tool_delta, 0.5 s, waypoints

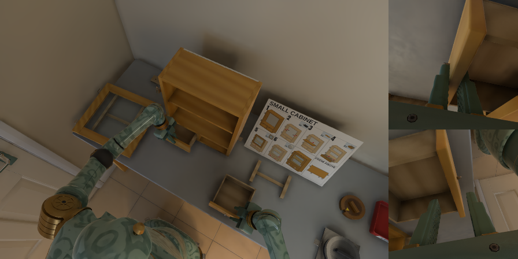R 167 1065 95, -41 88 23, -48 0 -88, 36. L -107 1103 452, 37 90 -23, 50 1 87, 12. Base. Camera 1181, -1 91 42, 100 1 0

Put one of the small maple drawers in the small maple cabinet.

R500500500 L500519499499500500489 B500500500
